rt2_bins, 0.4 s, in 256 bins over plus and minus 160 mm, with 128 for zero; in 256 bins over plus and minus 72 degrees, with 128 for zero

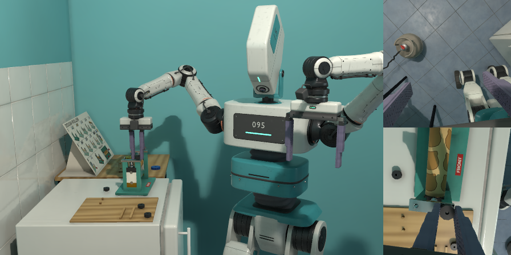R 204 -524 169, 0 1 -100, -46 89 1, 25. L 353 263 298, 0 0 -100, 0 -100 0, 128. Base. Camera 1494 613 607, -82 -55 -18, -55 83 -1

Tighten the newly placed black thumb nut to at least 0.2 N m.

0 128 128 128 128 128 114 176 128 128 128 128 128 128 0 128 128 128
